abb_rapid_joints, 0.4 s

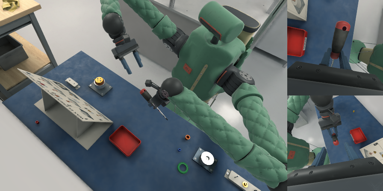R joints -29 124 55 124 154 -53 137, 547 -121 297, -1 71 -71, 100 1 0, 58. L joints 108 42 -84 129 -69 75 3, 537 13 150, 1 -34 -94, -100 -9 2, 27. Torso joints 455. Base. Camera 936 283 900, -43 -36 -82, -73 68 8
T_ROB_R: MoveAbsJ [-28.8,124.0,55.2,124.2,154.2,-52.6,137.3], vmax, fine, tool0;
T_ROB_R: g_MoveTo 58.2;
T_ROB_L: MoveAbsJ [107.7,42.5,-84.1,128.6,-68.7,75.3,3.3], vmax, fine, tool0;
T_ROB_L: g_MoveTo 26.5;
Set_torso [455.1];
Set_base [0.0,0.0,0.0];

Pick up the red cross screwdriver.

T_ROB_R: MoveAbsJ [-28.8,124.0,55.2,124.2,154.3,-52.8,137.3], vmax, fine, tool0;
T_ROB_L: MoveAbsJ [102.6,44.3,-76.6,127.3,-66.8,62.0,-3.4], vmax, fine, tool0;
T_ROB_L: g_MoveTo 0.0;
Set_torso [454.0];
